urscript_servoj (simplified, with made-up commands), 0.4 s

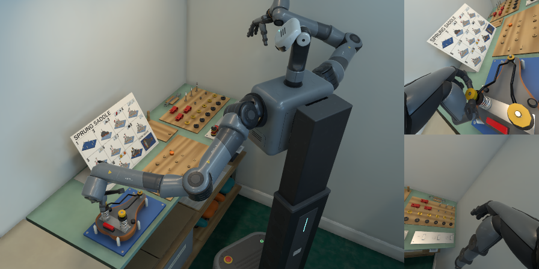R joints 60 87 -32 123 80 -85 53, 550 -253 501, 0 0 -100, 100 0 0, 96, tips 17 -13 122, 29 106 123, 6 107 125, -18 107 121. L joints -36 56 40 80 96 -67 -59, 252 706 133, -2 -1 -100, -98 21 1, 10, tips 17 -28 106, 26 -65 107, 6 -44 67, -13 -40 59. Torso joints 759. Base. Camera -789 953 1287, 65 -44 -62, -54 -84 3
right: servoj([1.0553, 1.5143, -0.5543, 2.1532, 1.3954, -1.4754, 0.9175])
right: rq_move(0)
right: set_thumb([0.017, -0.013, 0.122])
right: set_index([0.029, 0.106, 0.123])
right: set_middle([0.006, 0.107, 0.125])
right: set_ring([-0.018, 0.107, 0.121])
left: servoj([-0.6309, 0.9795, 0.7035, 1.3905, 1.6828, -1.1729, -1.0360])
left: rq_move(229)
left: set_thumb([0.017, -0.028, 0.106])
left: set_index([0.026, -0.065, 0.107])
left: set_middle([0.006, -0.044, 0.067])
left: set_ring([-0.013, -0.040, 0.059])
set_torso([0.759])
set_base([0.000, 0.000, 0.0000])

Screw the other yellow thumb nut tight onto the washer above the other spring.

right: servoj([1.0565, 1.5123, -0.5557, 2.1511, 1.3944, -1.4766, 0.9164])
left: servoj([-0.1604, 1.1840, 0.4067, 0.8388, 1.7277, -1.7328, -1.9077])
left: rq_move(255)
left: set_thumb([0.018, -0.036, 0.104])
left: set_index([0.025, -0.057, 0.105])
left: set_middle([0.006, -0.044, 0.064])
left: set_ring([-0.013, -0.041, 0.057])
set_base([0.000, 0.000, -0.0001])
